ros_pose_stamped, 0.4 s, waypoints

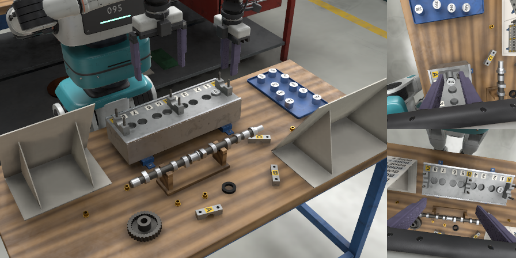R 372 26 294, 0 0 -100, 0 100 0, 128. L 335 298 188, 1 -1 -100, 100 1 1, 39. Base. Camera 1396 -513 995, -66 42 -62, 54 84 0
right_pose: {position: {x: 0.3716, y: 0.0257, z: 0.2943}, orientation: {x: 0.000, y: 1.000, z: 0.001, w: 0.000}}
right_gripper: {position: 0.1280}
left_pose: {position: {x: 0.3346, y: 0.2984, z: 0.1881}, orientation: {x: 0.702, y: 0.712, z: 0.000, w: 0.005}}
left_gripper: {position: 0.0395}
base: {forward: 0.0000, left: 0.0000, turn_left: 0.000}

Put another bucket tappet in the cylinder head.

right_pose: {position: {x: 0.3716, y: 0.0262, z: 0.2943}, orientation: {x: 0.000, y: 1.000, z: 0.001, w: 0.001}}
left_pose: {position: {x: 0.3544, y: 0.4360, z: 0.1444}, orientation: {x: 0.702, y: 0.712, z: 0.000, w: 0.002}}
